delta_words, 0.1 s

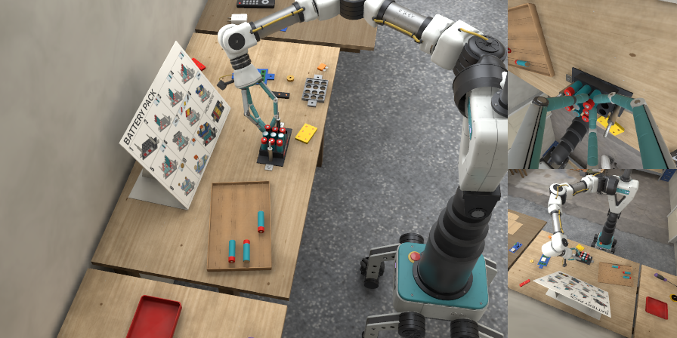R -41 1311 1180, 30 83 -48, 52 28 81, 13, tips 0 -14 199, 8 4 197, -13 9 199. Base. Camera 2176, -5 79 61, 100 6 0

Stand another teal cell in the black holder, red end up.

R down 3 close 13t500506498i498499499m507493497 B500500500
